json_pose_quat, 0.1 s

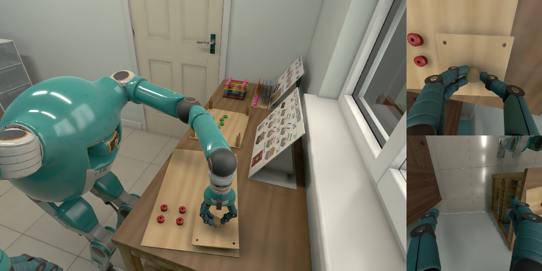R 365 -471 251, 0 0 -100, 0 100 0, 126, tips 0 -75 146, 12 74 147, -12 74 147. L 594 -79 61, 1 0 -100, 98 21 1, 17, tips 0 17 145, 12 -17 146, -12 -18 147. Base. Camera 666 -491 666, -24 78 -57, 95 31 3
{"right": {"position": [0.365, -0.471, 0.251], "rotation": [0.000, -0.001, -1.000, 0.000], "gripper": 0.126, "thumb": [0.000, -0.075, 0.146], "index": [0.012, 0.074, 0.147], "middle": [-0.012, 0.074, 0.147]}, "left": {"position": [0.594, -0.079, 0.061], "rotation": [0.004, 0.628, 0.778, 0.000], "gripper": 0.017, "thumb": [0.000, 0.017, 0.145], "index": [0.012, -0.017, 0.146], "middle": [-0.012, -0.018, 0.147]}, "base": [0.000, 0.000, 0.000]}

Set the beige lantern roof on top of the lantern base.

{"left": {"position": [0.590, -0.059, 0.087], "rotation": [0.003, 0.632, 0.775, 0.000], "gripper": 0.003, "thumb": [0.000, 0.008, 0.142], "index": [0.012, -0.010, 0.144], "middle": [-0.012, -0.011, 0.144]}}
